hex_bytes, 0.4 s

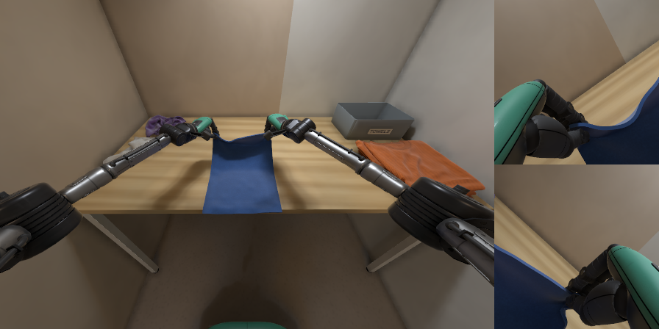R 91 370 626, -18 85 50, -29 -53 80, 0, tips 16 43 123, 22 51 126, 5 47 125, -13 47 122, -28 49 109. L -138 378 617, 29 84 46, -22 53 -82, 0, tips 17 -42 125, 23 -54 127, 6 -50 126, -13 -47 122, -28 -49 110. Base. Head 0 34. Camera 507, 0 66 75, 100 0 0

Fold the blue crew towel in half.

8167E57BF800800800FFF80080080080080080080080080080080080080080080081B81A7C27ED7F9802FFF800800800800800800800800800800800800800800800800800800800800
